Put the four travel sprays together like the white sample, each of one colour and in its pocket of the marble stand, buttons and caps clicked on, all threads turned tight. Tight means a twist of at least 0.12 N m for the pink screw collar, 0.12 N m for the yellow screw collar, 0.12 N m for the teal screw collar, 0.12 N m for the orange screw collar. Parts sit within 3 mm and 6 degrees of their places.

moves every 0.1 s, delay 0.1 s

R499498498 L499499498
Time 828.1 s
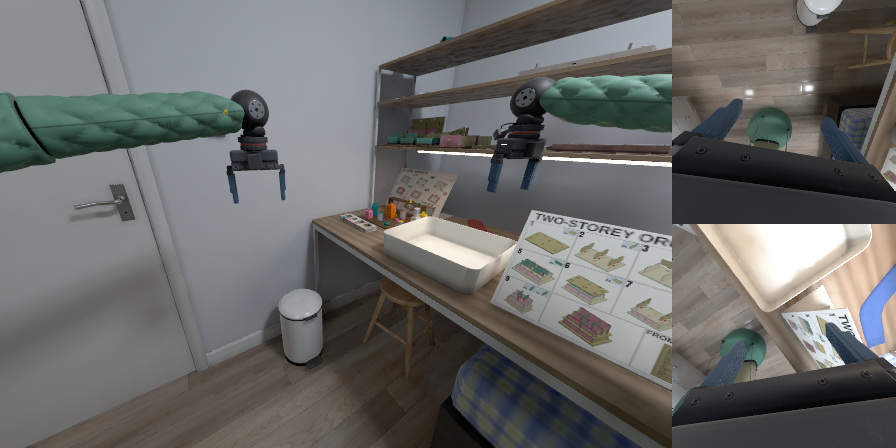C521 R617534401500600500596500528110e671503289 L449541398500600500596500528110e363506307

R499496498 L499497499
R499492498e497491506 L499492499e505497505
R500486499e497485506 L500486498e504490505
R500479498e497479506 L500480498e504484505
R499475498e496476506 L499476498e505482505
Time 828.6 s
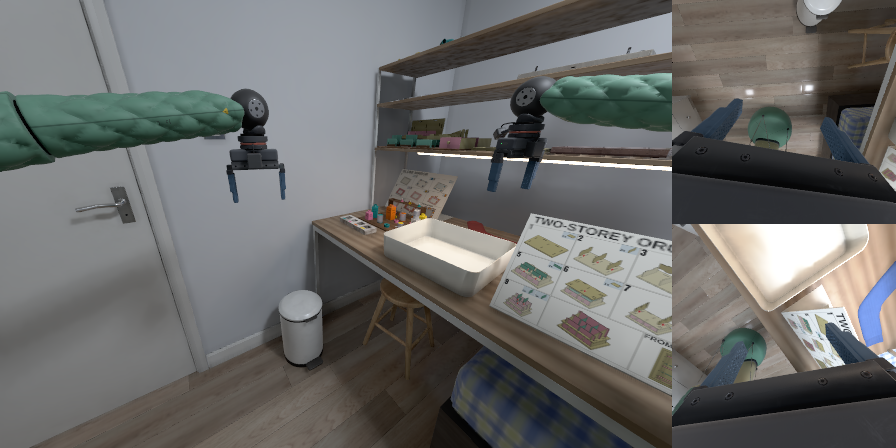C521 R617534401500600500596500528110e671503288 L449540398500600500596500528110e363507307

R499471498e495473506 L499472499e506480505
R499473498e495474506 L499474499e505481506
R499477498e497477506 L499478499e505482506
R499477499e496477506 L499477499e505482505
R500478499e496477506 L499478498e505483505
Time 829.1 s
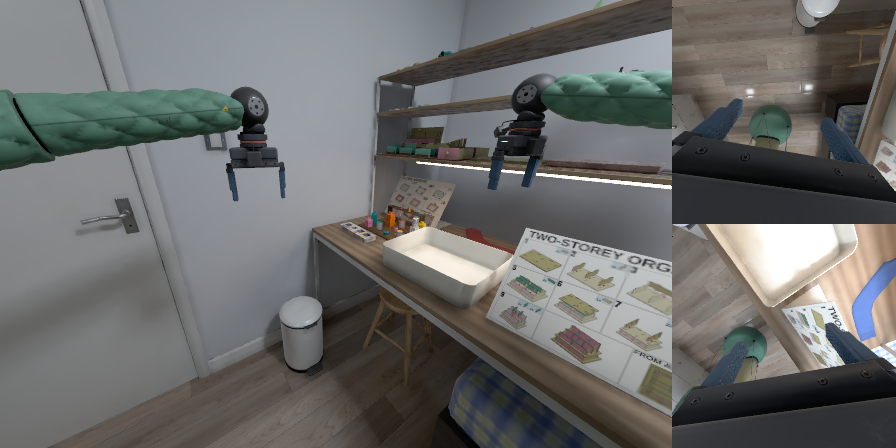C521 R617532401500600500596500528110e670503288 L449539398500600500596500528110e363507307

R500480498e497479506 L499480498e504484505
R499479498e497479506 L499480498e504484506
R499477498e496477506 L499478499e505483506
R499479498e496477506 L499479499e505483506
R499479498e497478506 L499479498e505484506
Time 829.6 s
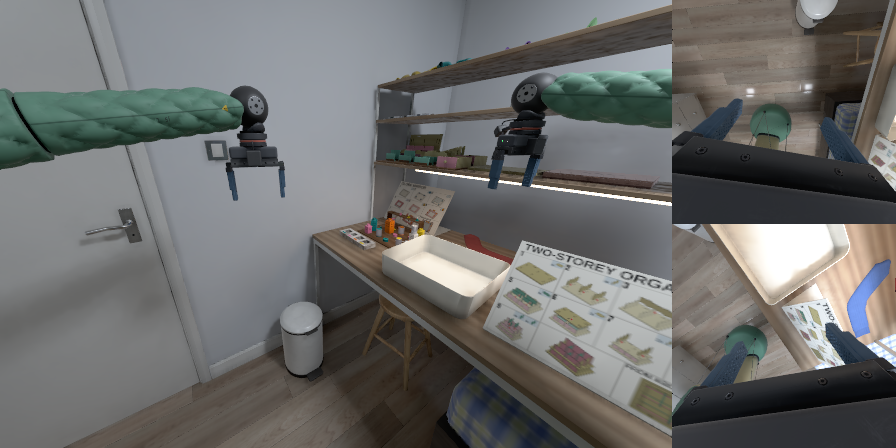C521 R617532401500600500596500528110e670503288 L449539398500600500596500528110e363506307

R499478498e496477507 L500478498e505482506
R499478498e496477506 L499478498e505482506
R500479498e497478506 L499480498e504484506
R500479499e497478507 L499481499e504483506
R499484498e498480507 L499485499e504484506
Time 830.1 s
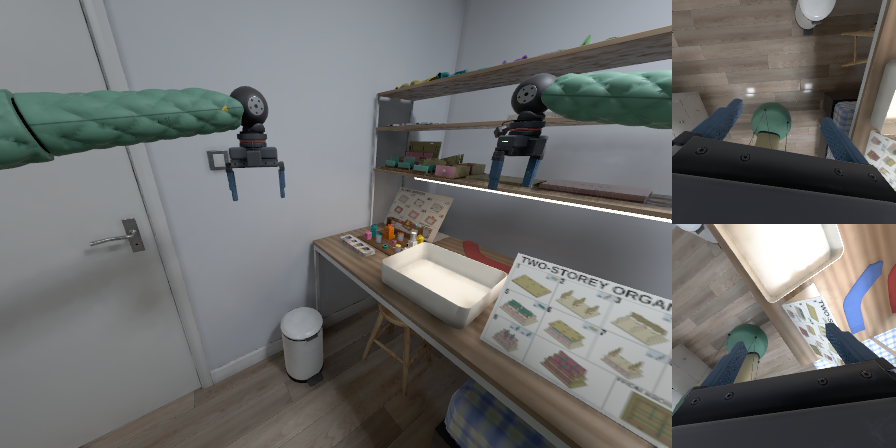C521 R617533401500600500596500528110e670503288 L449539398500600500596500528110e363507307

R499491498e497487507 L499490498e504492506
hold
hold
hold
hold
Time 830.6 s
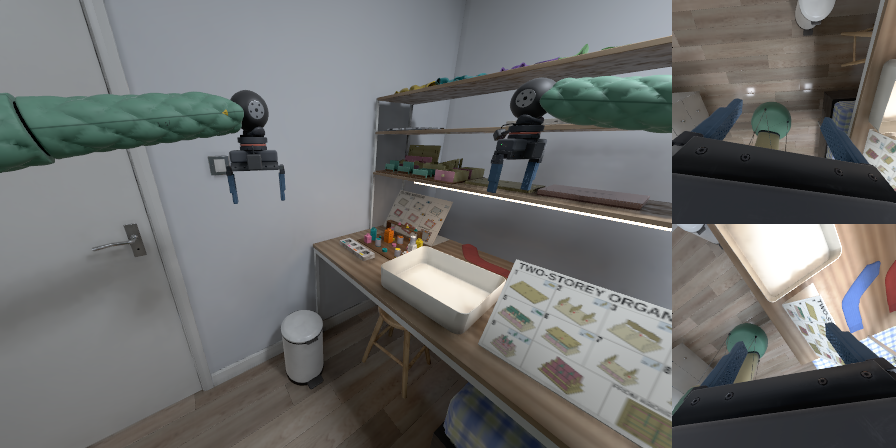C521 R617534401500600500596500528110e671503288 L449541398500600500596500528110e362506307

hold
L497495485
L494491471
L489486455
L487483444e475495473
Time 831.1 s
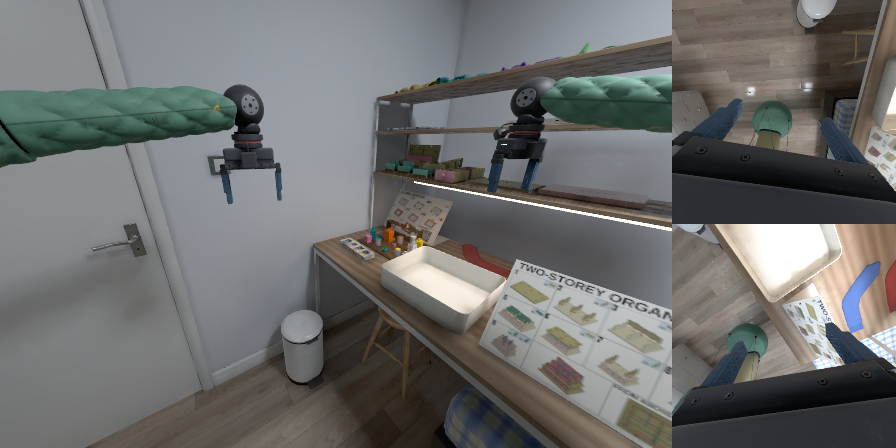C521 R617534401500600500596500528110e671503288 L447539390500600500596500528110e359505303

L486482437e474493468
L486482436e475494467
L486482437e476496467
L487482437e476496466
L487482437e478497466
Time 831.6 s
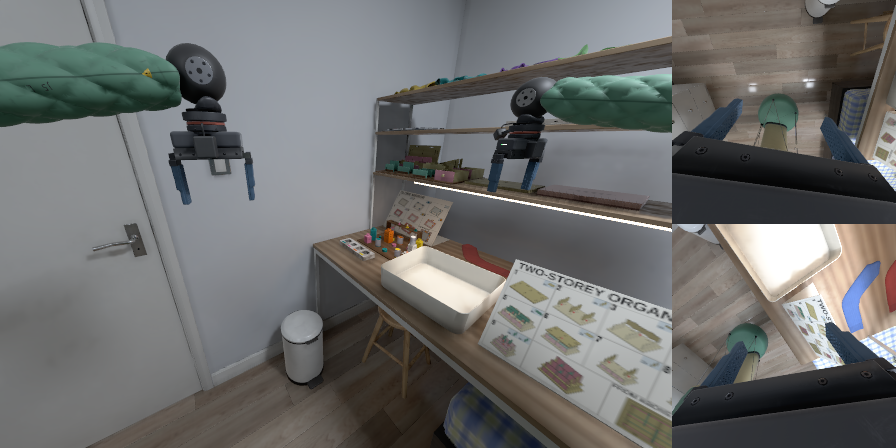C521 R618534401500600500596500528110e671503289 L440530358500600501596500528110e344502284

L486482438e479499466
L486482439e481500466
L488484443e484500469
L491487455e488500476
L493490468
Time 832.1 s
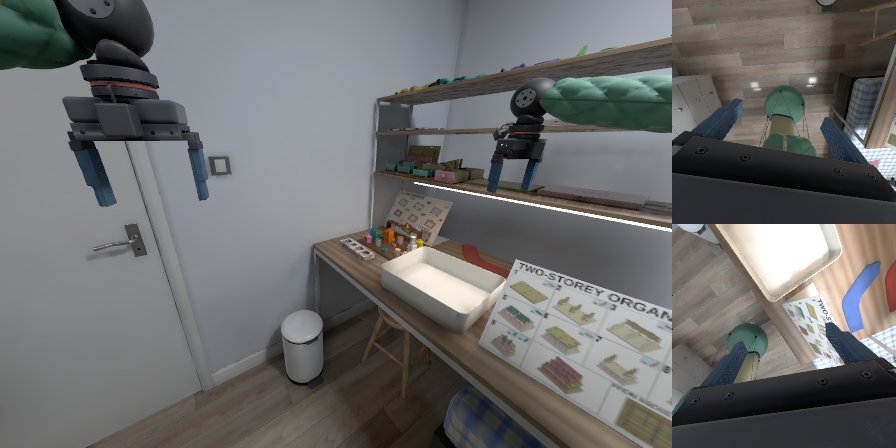C521 R618534402500600500596500528110e671503289 L434522328500600501596500528110e332500264

L496495484
hold
hold
hold
L499498497
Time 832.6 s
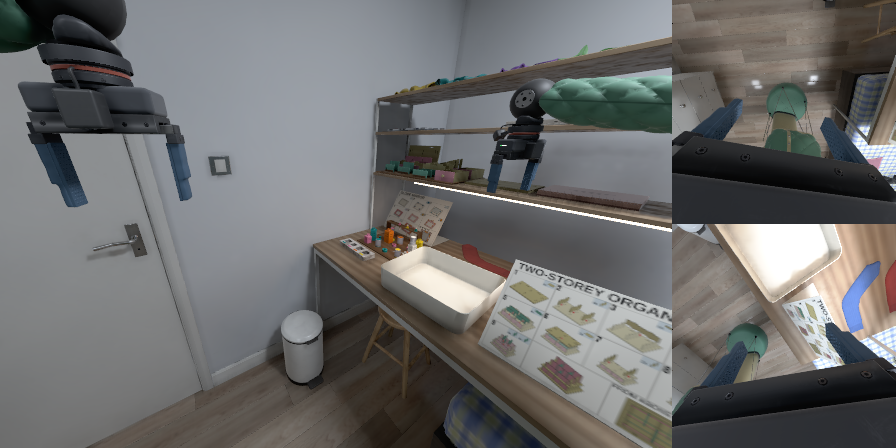C521 R618534402500600500596500528110e671503289 L433521323500600500596500528110e330500259

hold
L499498497
L498497496
L498497496
hold
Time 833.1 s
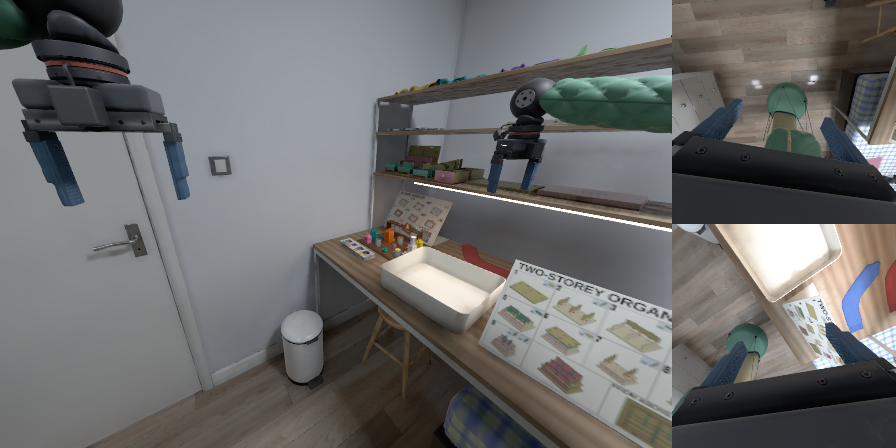C521 R618534402500600500596500528110e671503289 L433520322500600500596500528110e330500258

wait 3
R499498497
R500497496
R501497495500500499500
R501497494e497494500
R502497492501500499500e498494498
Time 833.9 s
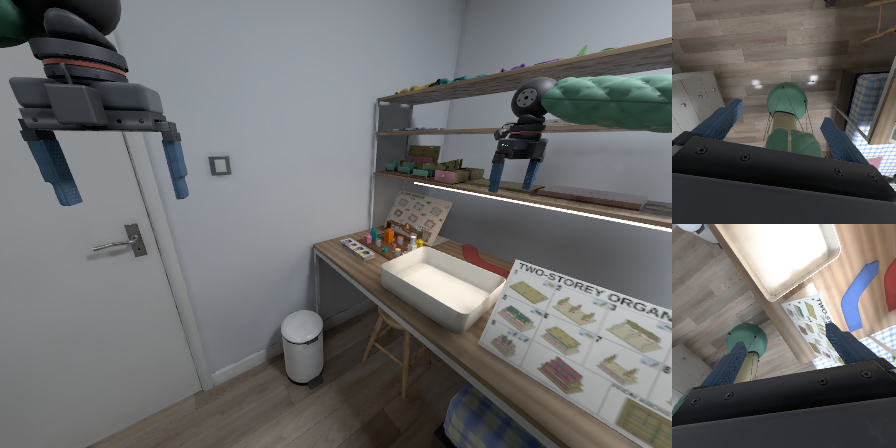C521 R618534401501600500596499528110e671503289 L433520322500600500596500528110e330500258

R503496491e498494497
R503496490500500499500e498495497
R503496489500500498500e498494497
R504496488e499495495
R505496487e499495493
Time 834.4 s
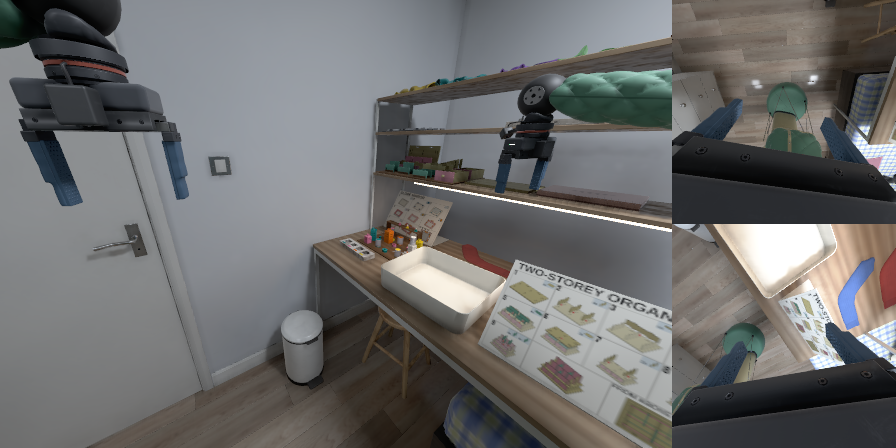C521 R620533397503600500596497528110e672502284 L433520322500600500596500528110e330501258

R506496486500501498500e500495492
R506496485e500494491
R506496483500500498500e500495490
R507497483501500498500e501497489
R508497482501501498500e501497488
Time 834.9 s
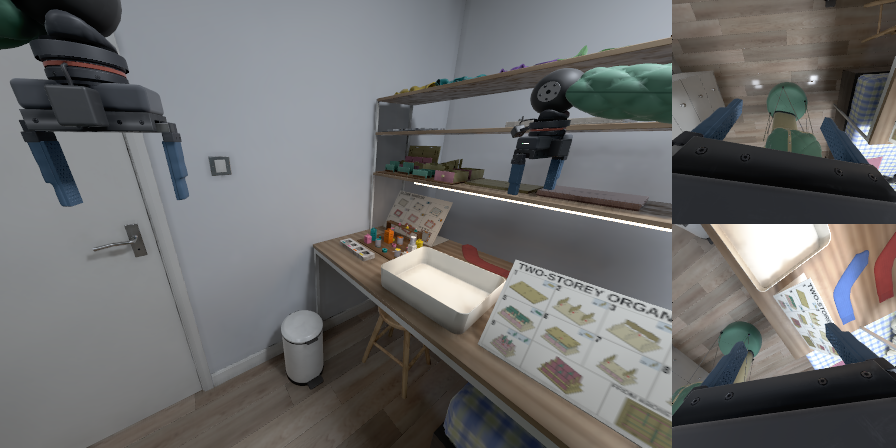C521 R624532390506600501596494527110e674501277 L433520322500600500596500528110e330500258

R508498480500501498500e501497487
R508498480e502498487
R508498479500501498500e502498486
R509499478e502499485
R510501478500501498500e503501484
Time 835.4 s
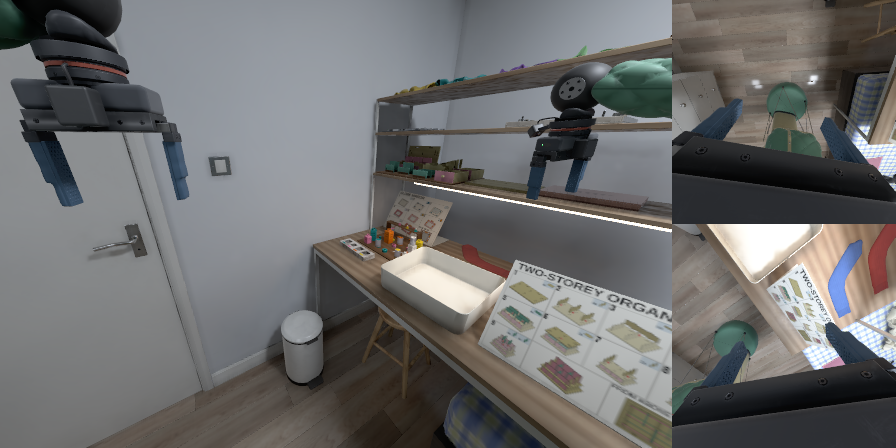C521 R628532380509600501596491526110e676501267 L433520322500600500596500528110e330500258

R509501478e503502484
R509502477500501499500e504504483
R509503476e504505482
R509504476500501499500e504505482
R509505475e505508482
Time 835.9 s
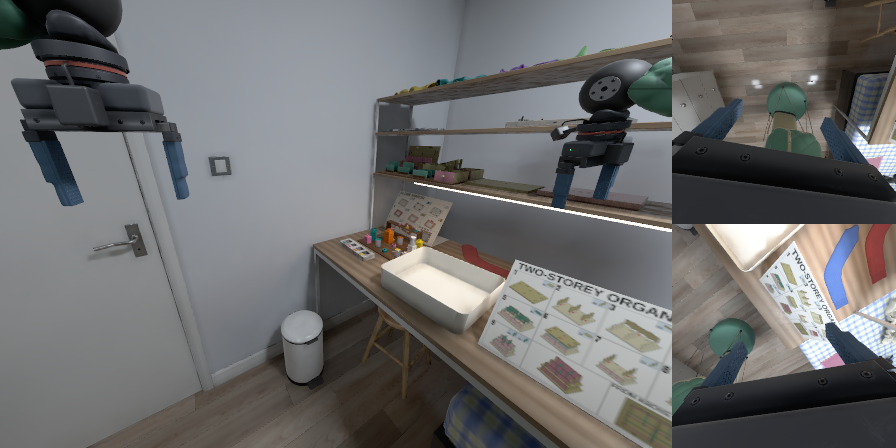C521 R634534369510599502596490524110e678503255 L433520322500600500596500528110e330501259

R509506475e505509483
R508507476e505510483
R507508476499501500500e505512483
R507508476e505513484
R506509476e505514484
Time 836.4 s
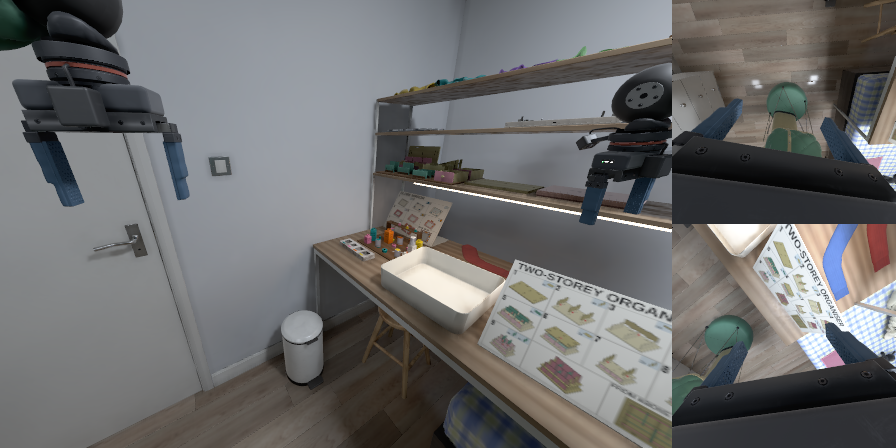C521 R639539357511599501597489523110e681508243 L433520322500600500596500528110e330501259

R506510476500501500500e505514483
R505511477500501501500e505516485
R504511478e505517486
R503512479499500501500e505517487
R502512480499500501500e505517488
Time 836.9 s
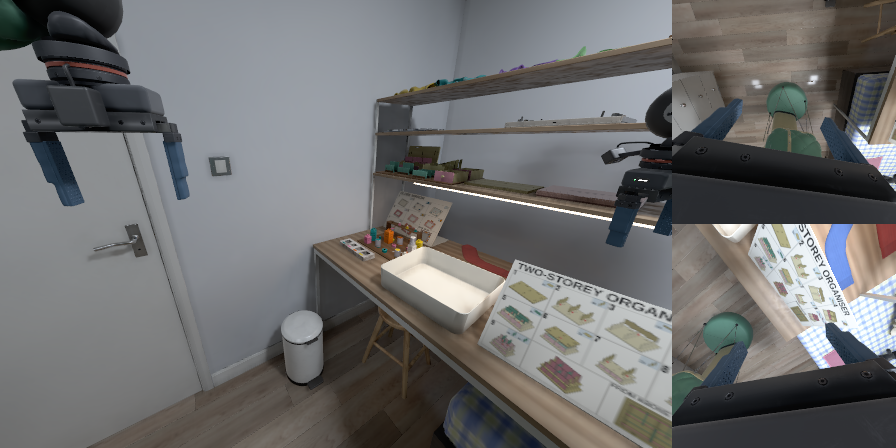C520 R642545345510600501597490522110e683516231 L433520322500600500596500528110e330501259

R501512481500500501500e504517489
R501512482500500502500e504518489
R500512482e504519490
R499512483500500502500e504520491
R498512484e503517492
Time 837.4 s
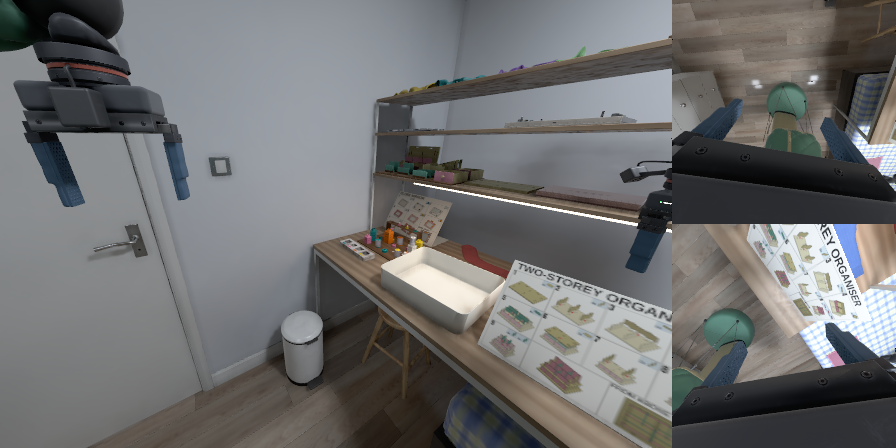C520 R643553336507600500597493522110e685526223 L433520322500600500596500528110e330501259

R498511486499499501500e503515494
R498511487499499502500e503516495
R497510488500499502500e503518495
R497509488e502515495
R497509489500499501500e502514496
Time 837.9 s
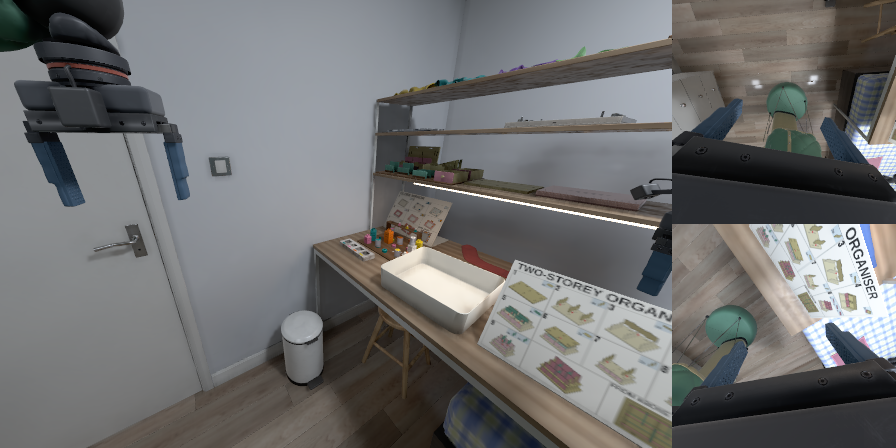C520 R642560330504600500597497523110e686535217 L433520323500600500596500528110e330501259

R497508490e502513498
R497507491500500502500e502513497
R497506492e501510499
R497506493500499501500e501509500
R497504494e501507502
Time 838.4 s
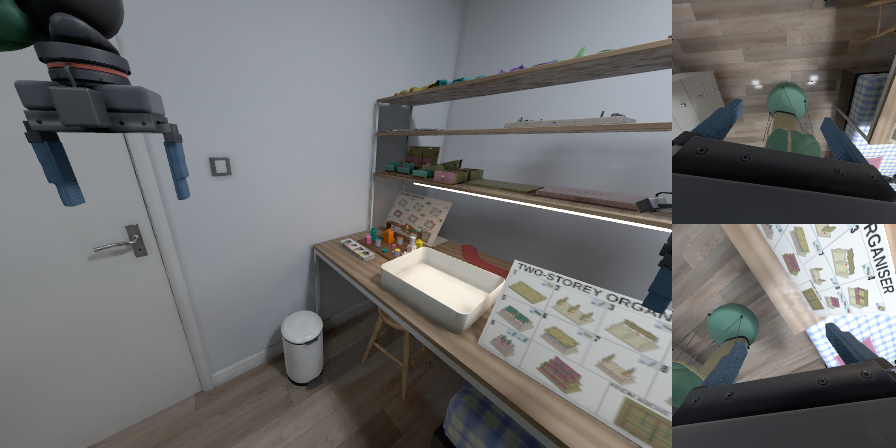C520 R641565326501600500597499524110e687542213 L433520323500600500596500528110e330501259

R497503495500499501500e501505501
R498502496e501504501
R498501496e501504502
Re501502504
hold
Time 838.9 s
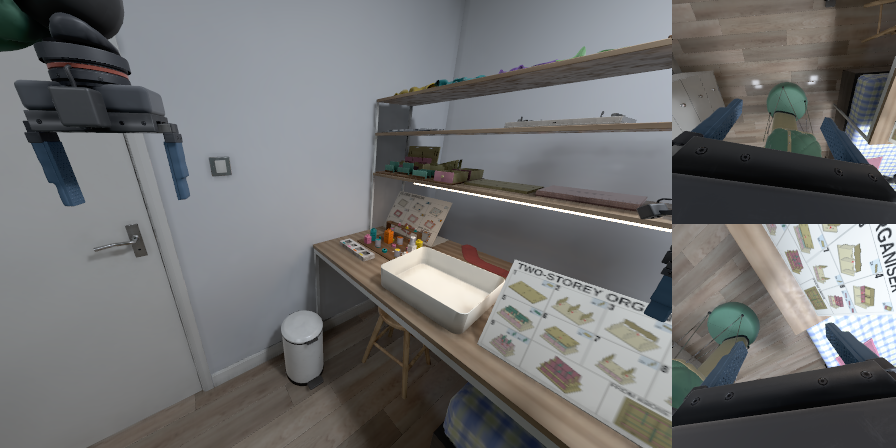C520 R640567324500600500597500525110e687545212 L433520323500600500596500528110e330501260

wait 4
R499498498
R499497497
hold
hold
hold
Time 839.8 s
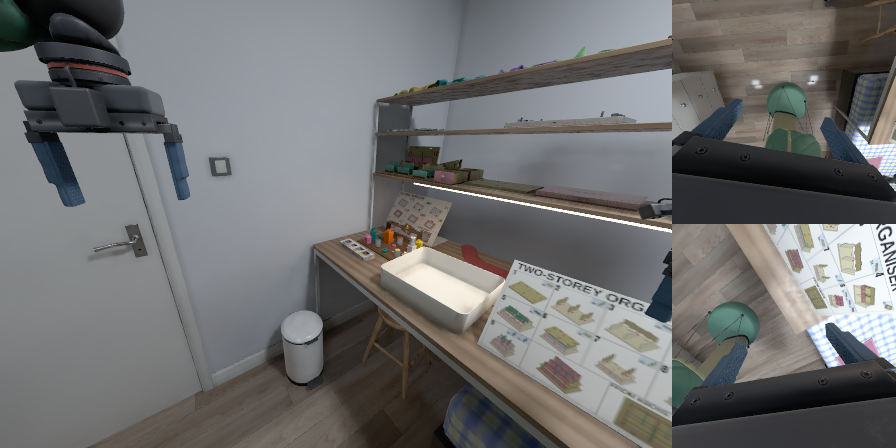C520 R640566324500600500597500525110e687545212 L433520323500600500596500528110e330501260

B501500500
B504501499
B508501499
B513502498
B517502498
B521503497
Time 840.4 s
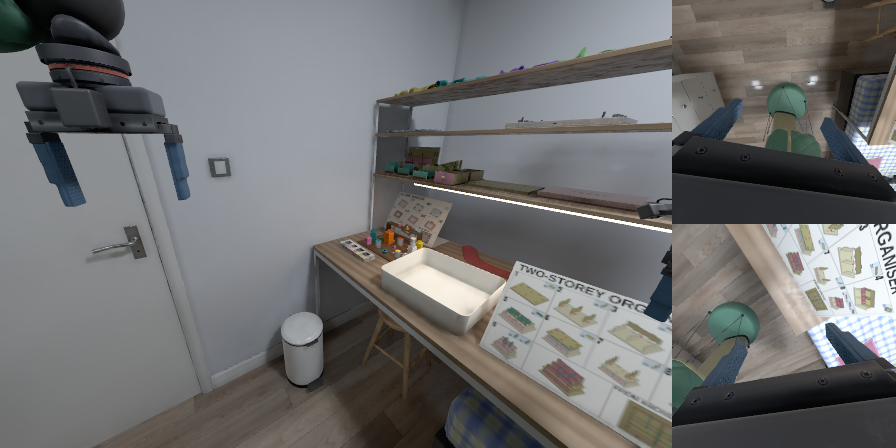C520 R639566324500600500597500525110e687545213 L432520323500600500596500528110e329501260

B524503497
B528504496
B532505496
B536505495
B539505495
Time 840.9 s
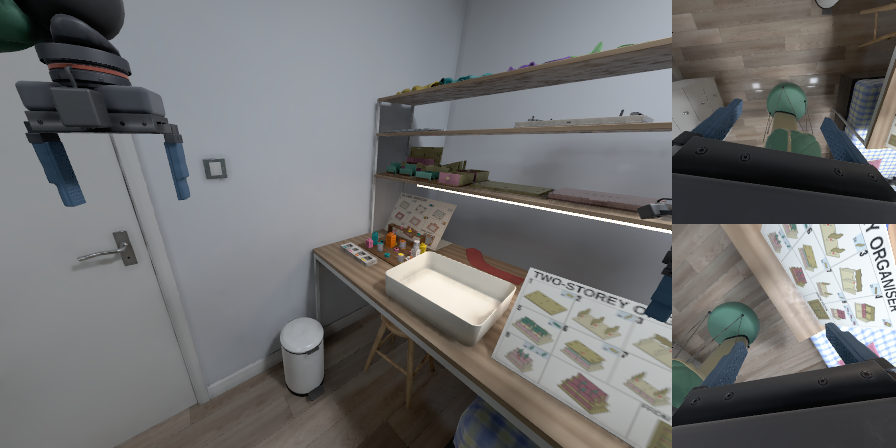C520 R640566324500600500597500525110e686545213 L433520323500600500596500528110e329501260

B542506494
B544506494
B547506494
B549507493
B551507493
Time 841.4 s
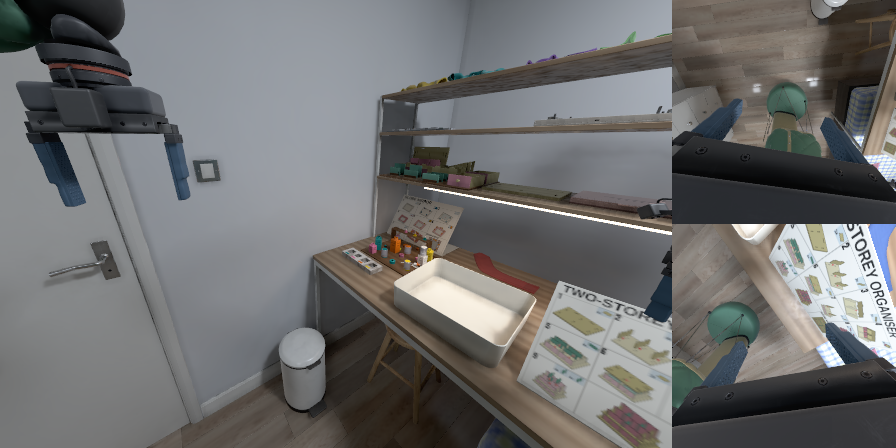C520 R640566324500600500597500525110e687545212 L433520323500600500596500528110e330501260

B552507493
B555507493
B555507492
B554507493
B555508493
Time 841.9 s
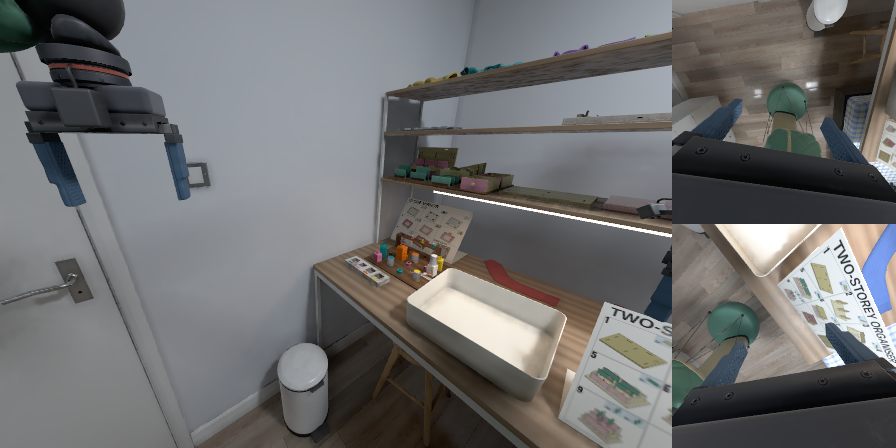C520 R640566324500600500597500525110e687545212 L433520323500600500596500528110e330501260

B554508493
B555508492
B554507492
B552507493
B552507493
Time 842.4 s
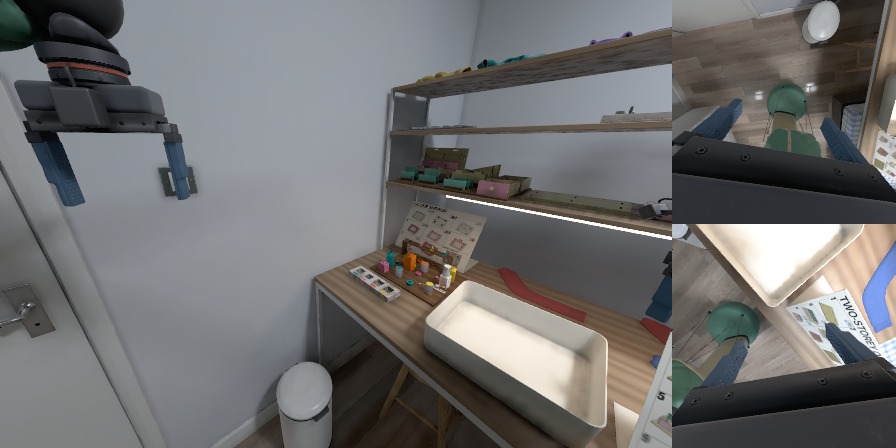C520 R640566324500600500597500525110e687545212 L433520323500600500596500528110e330501259

B549506493
B548506494
B545506494
B543506494
B540506494
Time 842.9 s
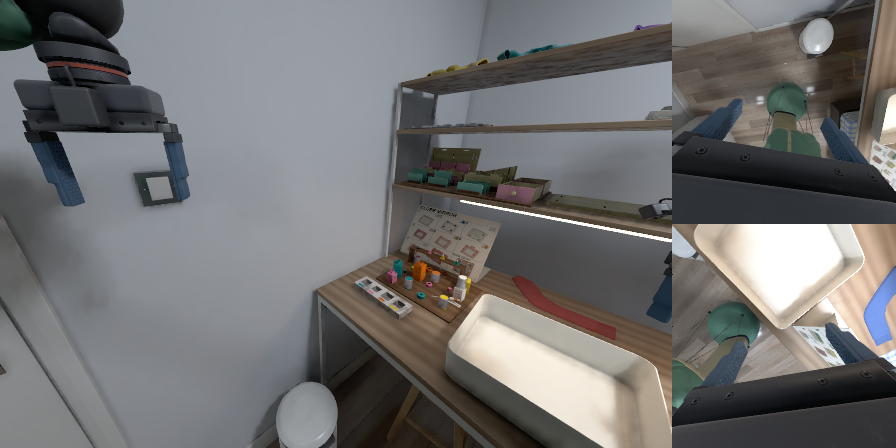C521 R640566323500600500597500525110e687545211 L433520322500600500596500528110e330501259

B536505495
B534505496
B529504496
B526504496
B522503497
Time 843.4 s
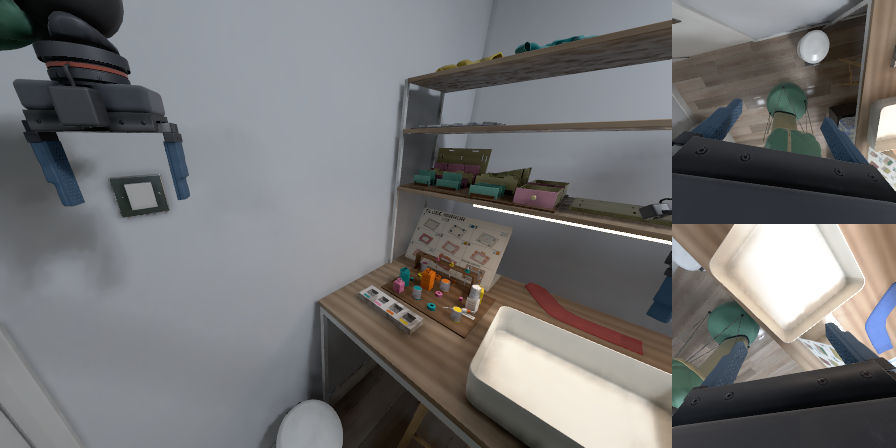C521 R640566323500600500597500525110e687545211 L433520322500600500596500528110e330501259

B519502498
B514502498
B510502499
B506501499
hold
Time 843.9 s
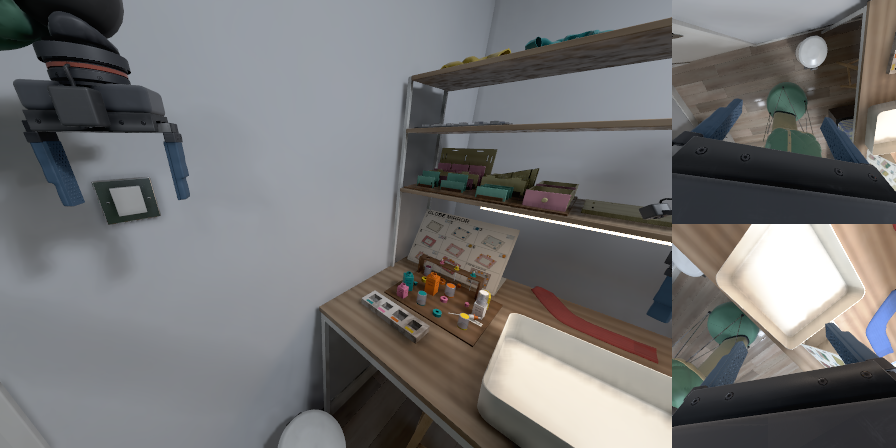C521 R640566323500600500597500525110e687545211 L433520322500600500596500528110e330501259

hold
hold
R492496507500503500460e501485513
R483495517500506500460e502475523
R472501529500509500460e506479541
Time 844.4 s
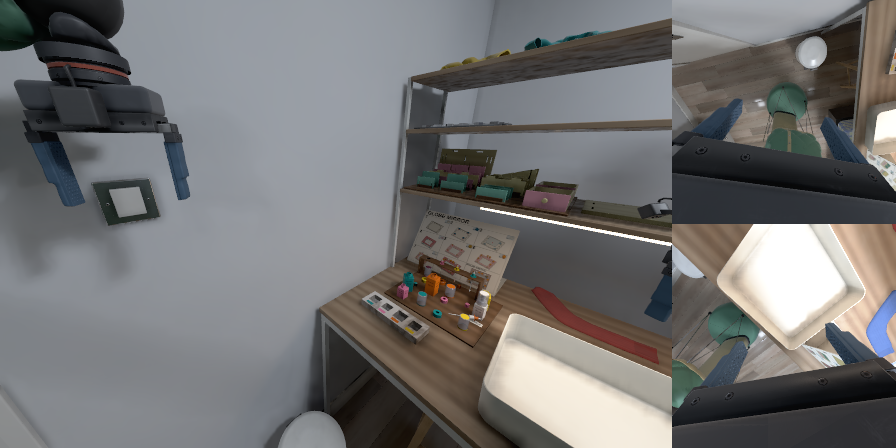C520 R639566325500600500597500524110e686543213 L433520323500600500596500528110e329501260

R465509537500511500460e509491557
R463514541500512500470e510501566
R462517542501513500500e507508573
R463516541501513500500e505515573
R462517542501514500500
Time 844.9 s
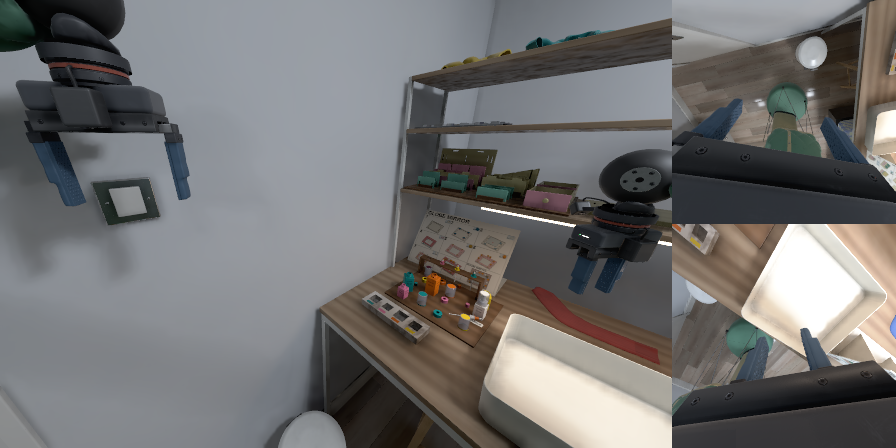C521 R622571344500600499600500504046e691539241 L433520323500600500596500528110e330501259

R463517544501514500500
R465517544500513500500
R466517544500513500500
R468517545501513500500
R470517546501513500500
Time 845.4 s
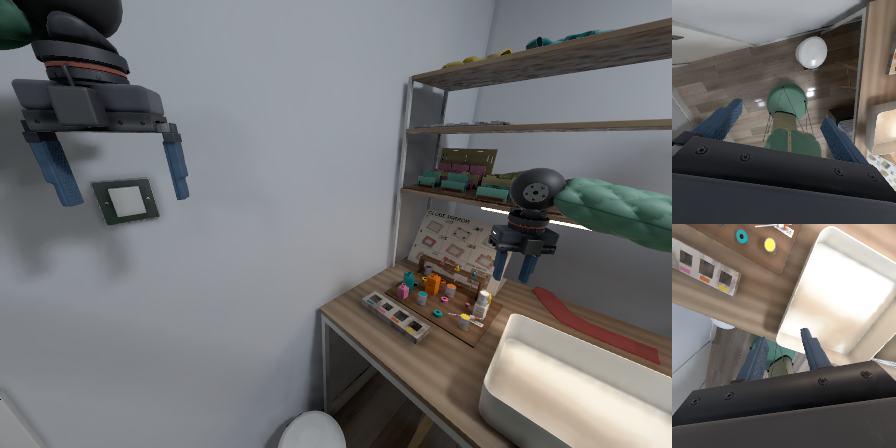C521 R603581368500600499598499479046e688553280 L433520322500600500596500528110e330501259

R470517547501513500500e477538565
R472517548501513500500
R473516549501513500500
R475517550501514500500
R477517552501514500500e467527550
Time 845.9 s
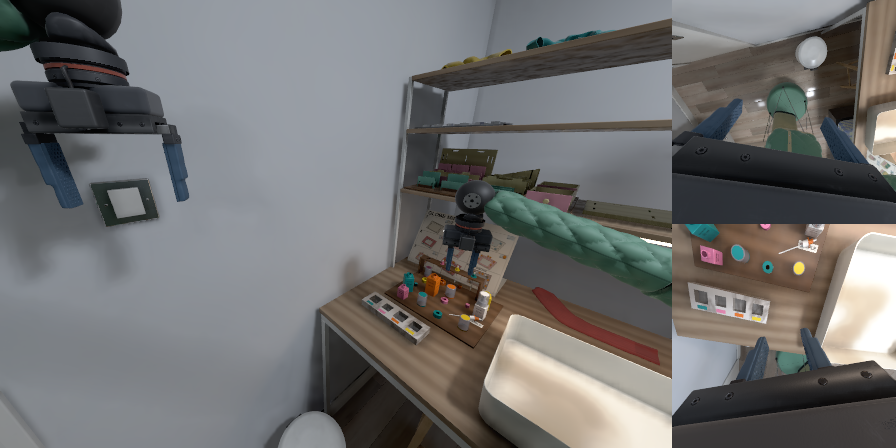C521 R588592393500600499590500456046e676572311 L433521322500600500596500528110e330501258

R480517552501513500500
R482516552501513500500
R482517553501513500500
R483519553501513499500
R484523551501512499500
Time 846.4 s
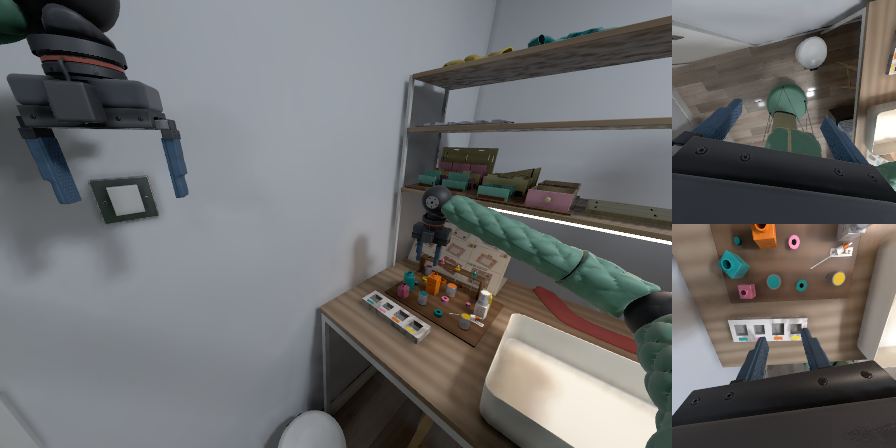C521 R577601422500600499576500435046e659583334 L433519321500600500596500528110e330500258

R485528548501512500500
R488538538501509500500e471516522
R492547527501506500500e479518513
R497549513501504500500e488518505
R501547503
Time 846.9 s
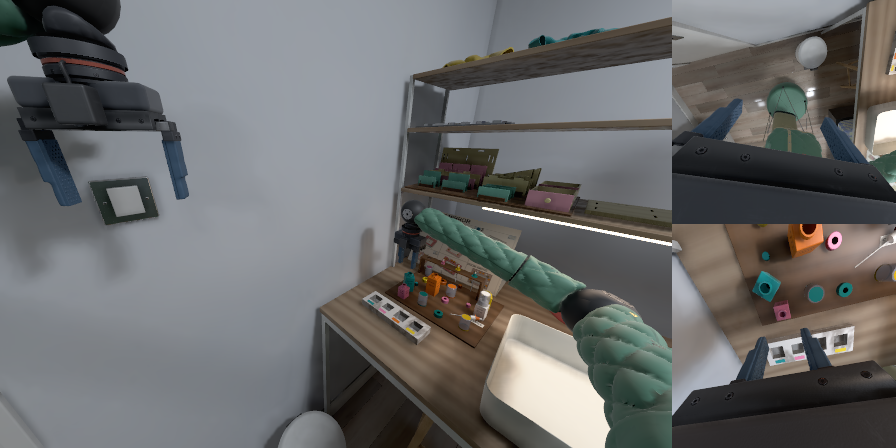C521 R569621444500600499562499422046e644592346 L433520321500600500596500528110e331500257

R501536499
R501524499
R500512499
R499504499
hold
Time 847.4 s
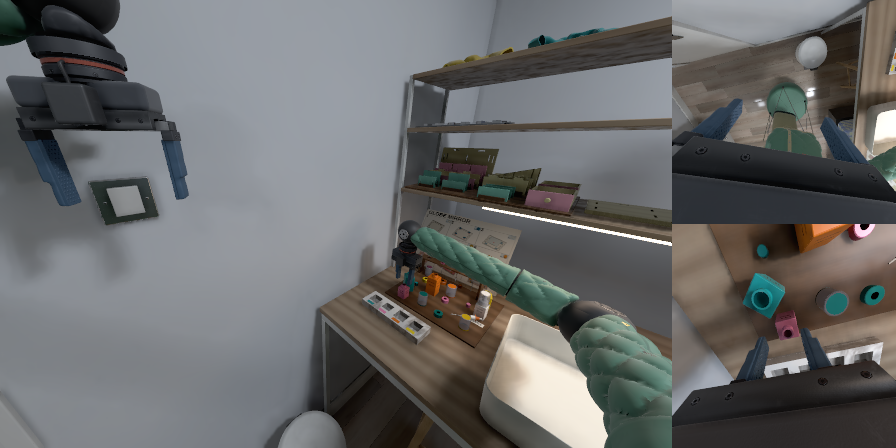C521 R569638446500600500561500421046e644598344 L433520321500600500596500528110e330500257

hold
hold
hold
R502504496501499500500
R503511494501498500500
R503516495
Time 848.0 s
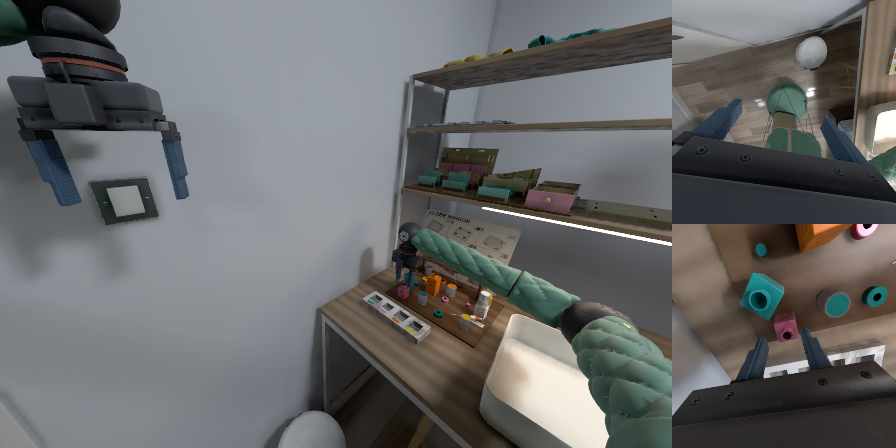C521 R570640445500600500562500421046e645599344 L433520321500600500596500528110e330500257

R501516498
R500515499
R499513499
R499507499
hold
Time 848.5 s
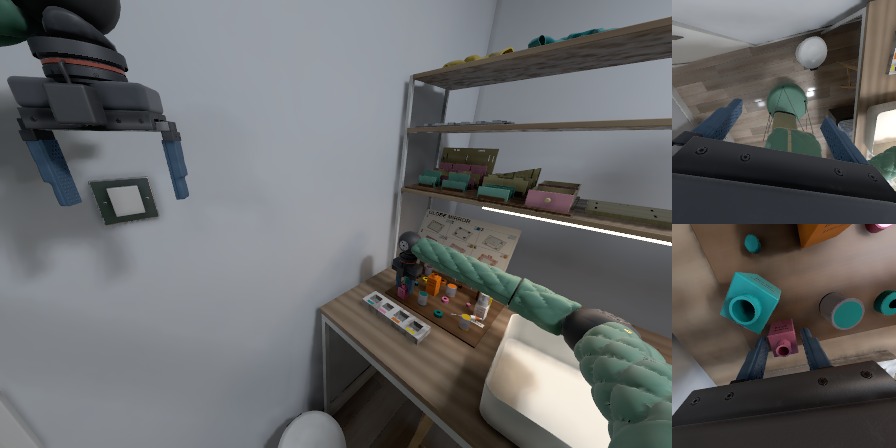C521 R570649444500600500562500422046e645602342 L433520321500600500596500528110e330500257

hold
R500498499500500499482
R500498499
R499498499500500500500
hold
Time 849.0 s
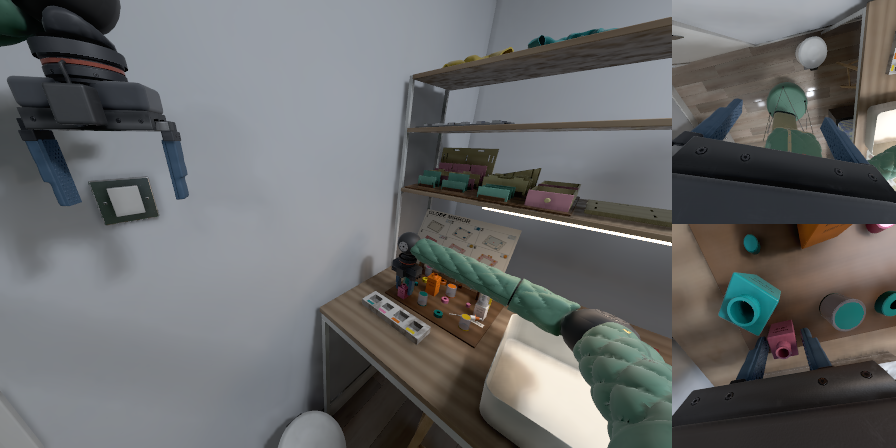C521 R571649444501600500562500422035e645602342 L433520321500600500596500528110e330500257

hold
hold
R500498499500500500494
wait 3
R495487494501500500500
R489477488502500500500
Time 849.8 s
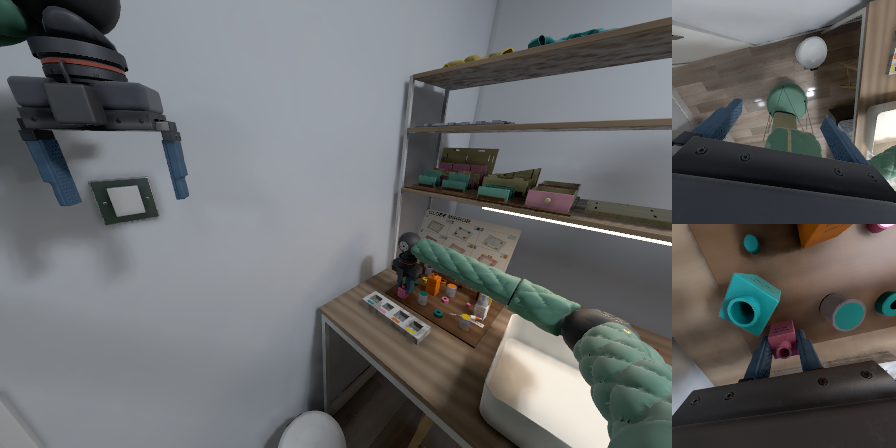C521 R570649444500600500562500422032e645602342 L433520321500600500596500528110e330500257

R478475475505500499500e504494499
R467480462506500499500
R460484454507499499500
R461490457507499500500
R472499469505500500500
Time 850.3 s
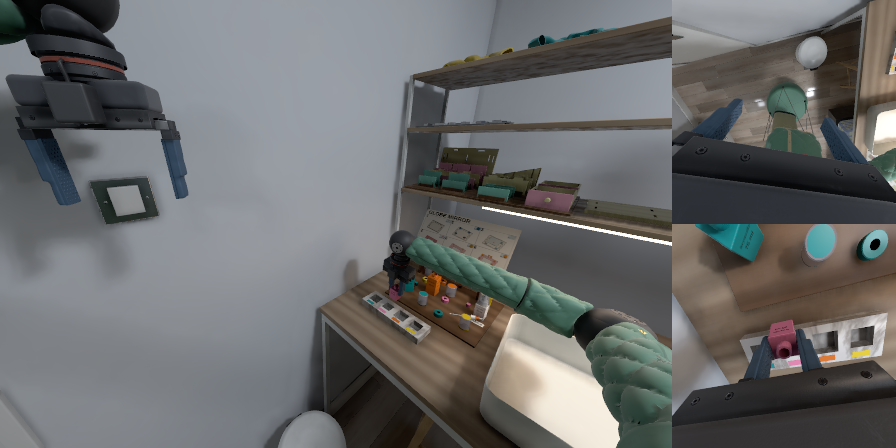C521 R556639428502599511563507423032e649599340 L433520321500600500596500528110e330500258

R484508482
R494508492501500500500
R498503497
hold
hold
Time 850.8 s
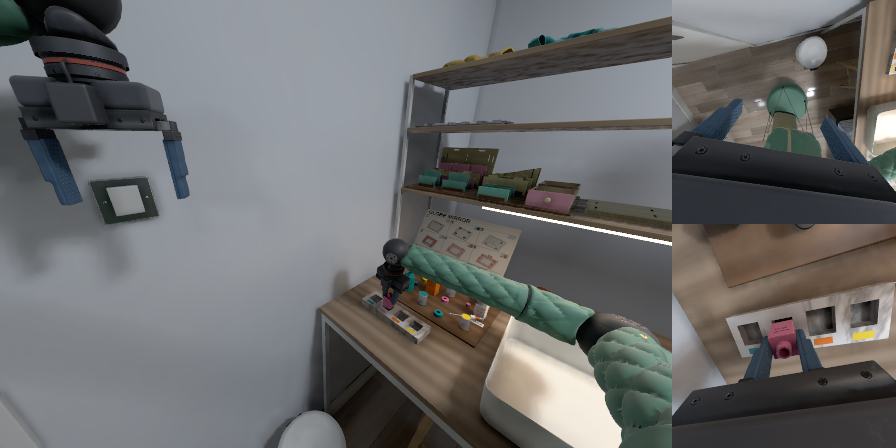C521 R550641421501599514563510423032e650601338 L433520321500600500596500528110e331500258

hold
hold
hold
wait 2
R500498500
hold
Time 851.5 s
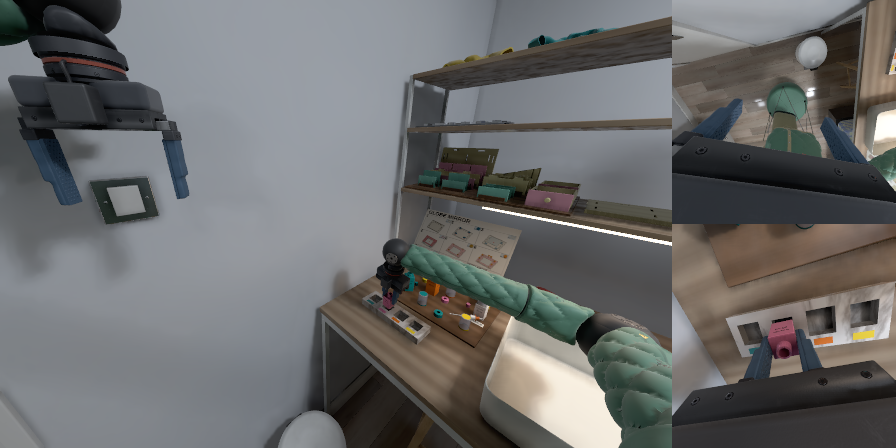C521 R550641421502599514563510423032e650601338 L433520321500600500596500528110e331500258

hold
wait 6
R499501500
R499504502499501500500
R500505501
R500503500500500500500
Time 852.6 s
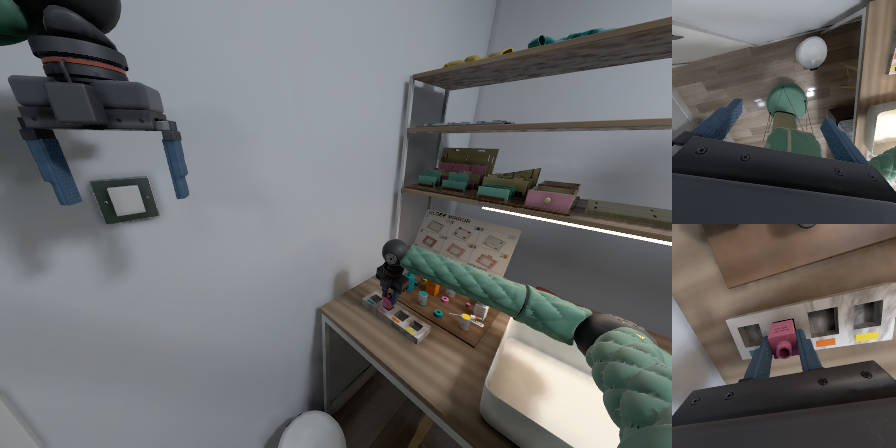C521 R550643422502599513562510422032e649602338 L433520321500600500596500528110e331500258

R500501498
R499499496
R499499496
R499499497
R499501498496500500500
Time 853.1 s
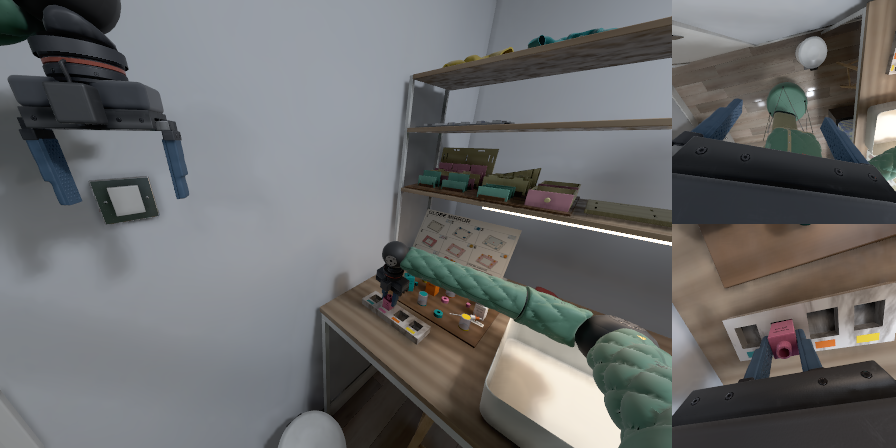C521 R550644422501599514563510423032e649602338 L433520321500600500596500528110e331500258

R499502499493500501500
R499502499
R499501498498500500500
hold
hold
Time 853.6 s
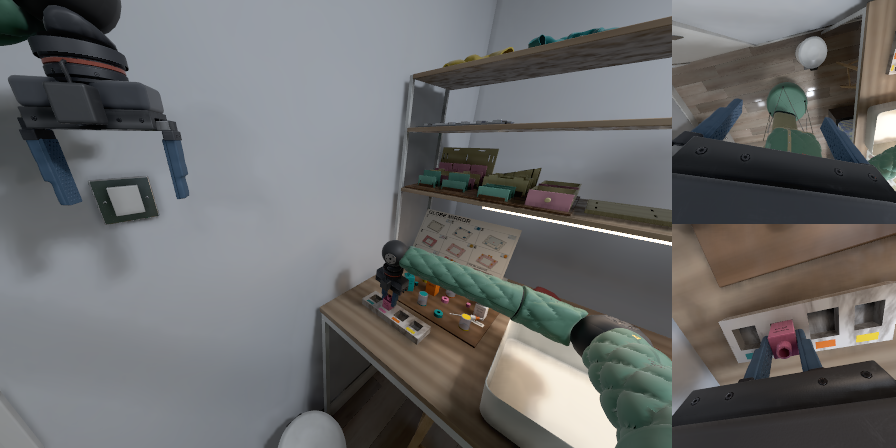C521 R550645422501600508563506422032e648603339 L433520321500600500596500528110e331500258

R500502500495500500500
R500506501492500501500e488502510
R500509501494500501500e490504507
R500508501e493505504
R500504499
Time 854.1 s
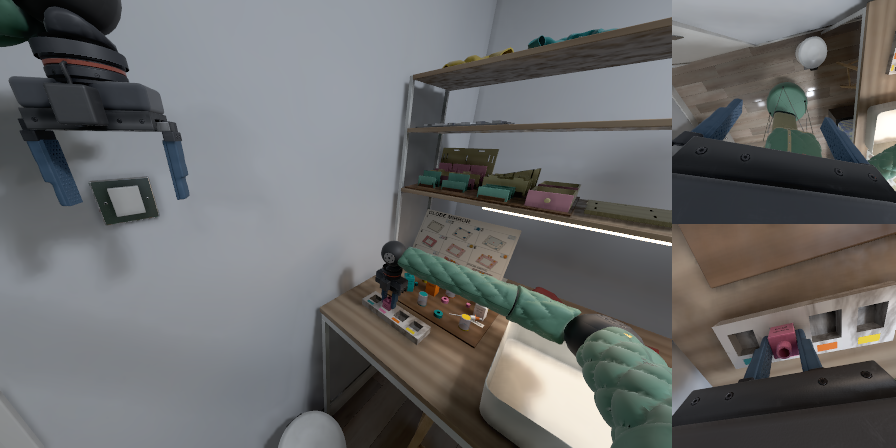C521 R550649422500600500563500422032e646604340 L433520321500600500596500528110e331500258

R500501499500500500500
hold
hold
R500501499500500500510
R500501499500500500508
hold
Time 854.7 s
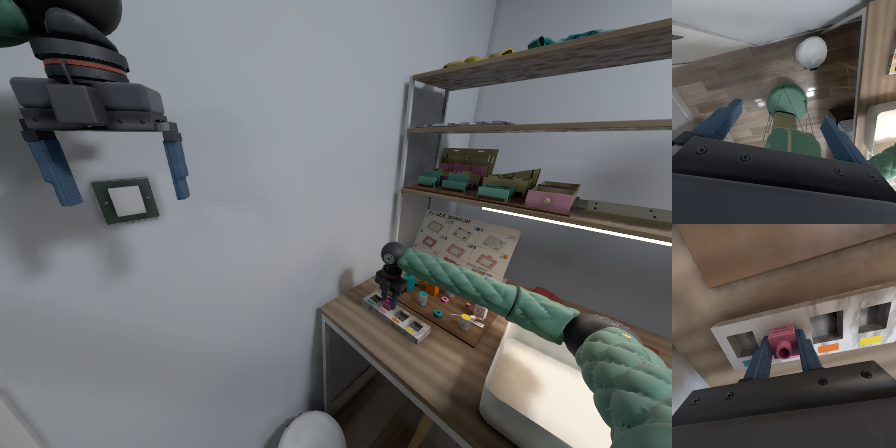C521 R550649423500600500563500422032e646604341 L433520321500600500596500528110e331500258

hold
hold
hold
R499497498
hold
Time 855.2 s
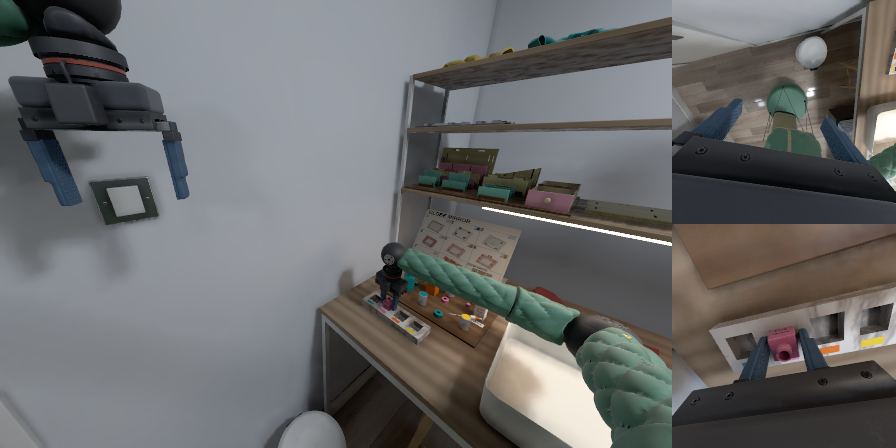C521 R550650423500600500563500422040e646604340 L433520321500600500596500528110e330500258

R499497499
hold
hold
R499498498
hold
